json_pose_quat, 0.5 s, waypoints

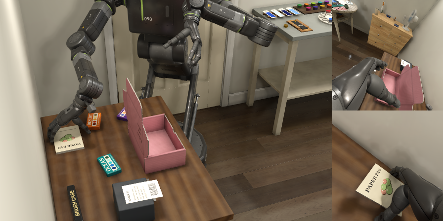R 662 -206 773, -1 0 -100, 53 -85 -1, 96, tips 15 -25 116, 21 118 116, 4 119 118, -13 120 114, -28 116 93. L 506 184 1100, 65 -53 -55, -50 -84 22, 96, tips 15 12 123, 21 -106 124, 4 -106 125, -13 -107 122, -28 -104 102. Base. Camera 1815 442 1772, -80 -19 -57, -23 97 0
{"right": {"position": [0.662, -0.206, 0.773], "rotation": [0.003, -0.961, -0.275, 0.002], "gripper": 0.096, "thumb": [0.015, -0.025, 0.116], "index": [0.021, 0.118, 0.116], "middle": [0.004, 0.119, 0.118], "ring": [-0.013, 0.120, 0.114], "little": [-0.028, 0.116, 0.093]}, "left": {"position": [0.506, 0.184, 1.100], "rotation": [0.218, 0.862, -0.181, 0.421], "gripper": 0.096, "thumb": [0.015, 0.012, 0.123], "index": [0.021, -0.106, 0.124], "middle": [0.004, -0.106, 0.125], "ring": [-0.013, -0.107, 0.122], "little": [-0.028, -0.104, 0.102]}, "base": [0.000, 0.000, 0.000]}

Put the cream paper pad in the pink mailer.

{"right": {"position": [0.662, -0.206, 0.768], "thumb": [0.015, -0.022, 0.118], "index": [0.021, 0.116, 0.118], "middle": [0.004, 0.114, 0.121], "ring": [-0.013, 0.116, 0.116], "little": [-0.028, 0.112, 0.096]}}
